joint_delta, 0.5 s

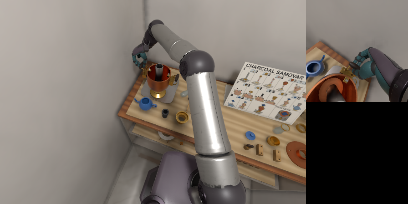R joints -30 65 15 39 14 65 -63, 566 463 249, -5 -14 -99, -8 99 -14, 14, tips 15 31 124, 23 60 125, 5 59 124, -10 43 56, -22 41 51. Torso joints 748. Base. Camera 7 180 857, 48 18 -86, 35 -94 0

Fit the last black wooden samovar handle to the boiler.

R505490502528504472499486t501528489i499490497m500486492r500499500l500500500 B500500500
